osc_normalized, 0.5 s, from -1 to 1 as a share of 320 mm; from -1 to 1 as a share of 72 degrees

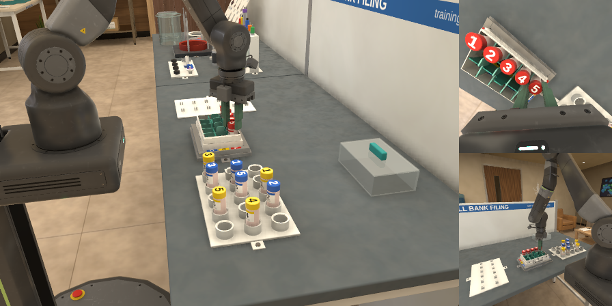R 457 86 85, -1 2 -100, 71 -70 -2, 26. Base. Camera 288 -889 502, 14 88 -46, 98 -18 -3

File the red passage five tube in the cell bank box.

[0.000, -0.002, -0.004, 0.000, 0.000, 0.000, 0.25, 0.000, 0.000, 0.000]
